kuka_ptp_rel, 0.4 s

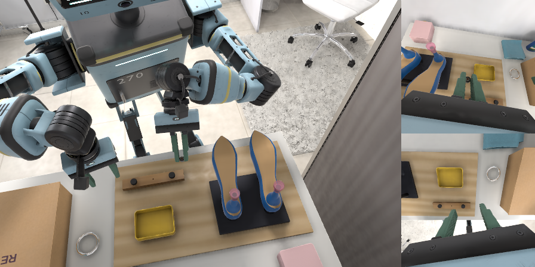R joints 139 44 -97 104 -72 95 -120, 482 -215 243, 0 0 -100, -1 -100 0, 52. L joints 102 13 -61 115 46 -104 61, 511 -12 243, 61 -21 -76, -34 -94 -1, 12. Torso joints 409. Base. Camera 897 -93 878, -55 20 -81, 41 91 -5

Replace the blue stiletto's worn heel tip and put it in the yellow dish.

R: PTP_REL {A1 -0.02, A2 -0.07, A3 -0.01, A4 -0.09, A5 -0.01, A6 0.00, A7 -0.03}
L: PTP_REL {A1 -0.02, A2 0.04, A3 0.01, A4 -0.04, A5 0.01, A6 0.06, A7 -0.05}
L: GRIP(0.0)
SET_base({forward -25.8, left -54.5, turn_left -1.28})
